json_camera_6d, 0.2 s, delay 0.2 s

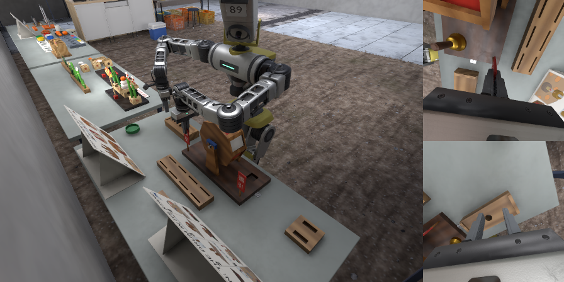R -252 -183 1258, 2 78 63, -36 -58 73, 40. L -122 -50 1087, 2 78 63, -77 41 -49, 3. Base. Camera 800, -1 -78 -63
{"right": {"position": [-0.252, -0.183, 1.258], "rotation": [-0.933, 0.237, -0.269, -0.359, -0.583, 0.729], "gripper": 0.040}, "left": {"position": [-0.122, -0.050, 1.087], "rotation": [0.643, 0.472, -0.604, -0.766, 0.415, -0.491], "gripper": 0.003}, "base": [0.000, 0.000, 0.000]}

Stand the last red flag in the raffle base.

{"right": {"position": [-0.252, -0.183, 1.258], "rotation": [-0.933, 0.237, -0.269, -0.359, -0.584, 0.729], "gripper": 0.040}, "left": {"position": [-0.125, -0.046, 1.090], "rotation": [0.642, 0.464, -0.610, -0.766, 0.421, -0.486], "gripper": 0.019}, "base": [0.000, 0.000, 0.000]}
